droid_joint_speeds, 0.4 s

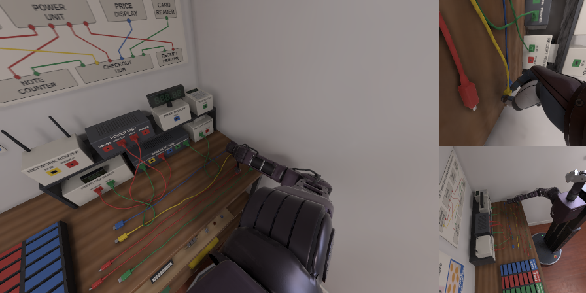R joints -23 50 14 96 6 -42 0, 376 -559 30, 4 -70 -71, 100 5 0, 3, tips 20 28 104, 15 49 106, 5 37 54, -8 34 49, -18 34 44. Torso joints 699. Base. Head -52 45. Camera 100 -68 622, 44 -56 -71, -79 -61 0

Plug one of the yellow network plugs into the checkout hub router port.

[-0.55, 0.26, 0.51, 0.82, 0.38, -0.48, -0.06, 1.00, -0.006, -0.005, 0.004, 0.000, 0.001, 0.001, 0.000, 0.002, -0.002, 0.000, 0.000, 0.000, 0.000, 0.000, 0.000, 0.000, 0.000, 0.000, 0.000, 0.00, 0.00]
